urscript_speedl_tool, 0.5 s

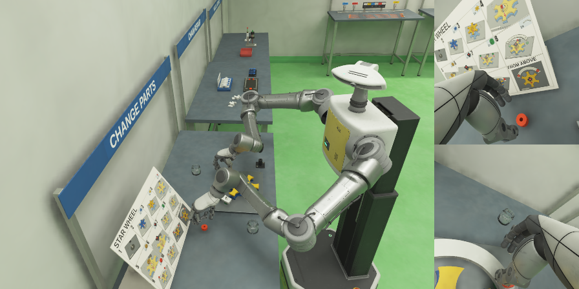R -17 1008 1244, 0 100 0, -84 0 55, 40, tips 14 20 134, 26 77 135, 7 77 135, -11 44 71. L -106 996 907, 0 100 0, 94 0 33, 46, tips 13 -20 134, 26 -81 135, 7 -82 136, -11 -44 71. Base. Camera 1070, -3 56 83, 100 5 0

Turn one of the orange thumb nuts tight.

speedl(in_tool([-0.059, 0.023, 0.001, -0.01, 0.00, -0.17]), a=5) # right
rq_move(178) # right
set_thumb([0.001, 0.002, 0.000]) # right
set_index([0.000, 0.000, 0.000]) # right
set_middle([0.000, 0.000, 0.000]) # right
set_ring([0.000, 0.000, 0.000]) # right
speedl(in_tool([0.002, 0.001, -0.001, 0.00, 0.00, 0.00]), a=5) # left
rq_move(143) # left
set_thumb([0.000, 0.000, 0.000]) # left
set_index([0.000, 0.000, 0.000]) # left
set_middle([0.000, 0.000, 0.000]) # left
set_ring([0.000, 0.000, 0.000]) # left
set_base([0.000, 0.000, -0.002])
